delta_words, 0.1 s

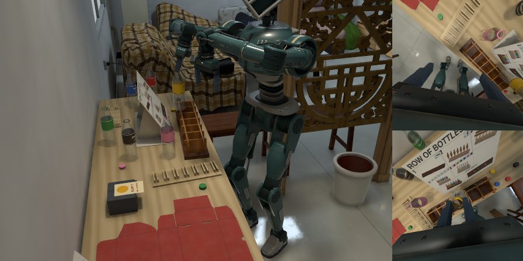R -118 612 1766, -30 95 5, 18 0 98, 25. L 22 591 1475, 0 100 0, -62 0 78, 110. Base. Camera 971, -2 48 88, 100 4 0

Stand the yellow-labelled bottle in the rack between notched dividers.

R right 23 near 44 ccw 6 tipright 1 close 5 L right 0 B500500500
